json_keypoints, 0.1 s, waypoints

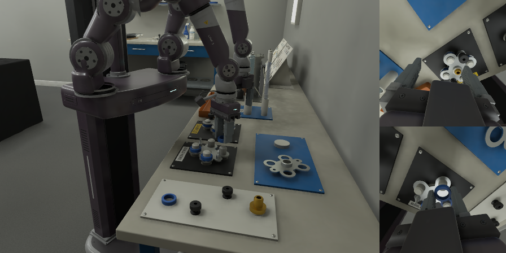R 382 46 80, 0 0 -100, 92 -39 0, 37. L 316 289 118, 0 0 -100, -39 -92 0, 94. Base. Camera 773 -695 447, -54 76 -37, 81 58 1
{"right": {"points": [381.9, 46.4, 200.3, 355.8, 57.2, 80.3, 408.2, 35.0, 80.4]}, "left": {"points": [316.9, 289.2, 237.8, 294.2, 236.9, 117.8, 338.4, 342.0, 117.8]}, "base": [0.0, 0.0, 0.000]}

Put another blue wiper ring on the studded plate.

{"right": {"points": [382.9, 47.1, 179.4, 361.5, 55.8, 59.4, 404.5, 37.6, 59.5]}, "left": {"points": [317.4, 289.0, 237.8, 294.2, 236.9, 117.8, 338.2, 342.1, 117.8]}, "base": [0.5, 0.2, -0.001]}
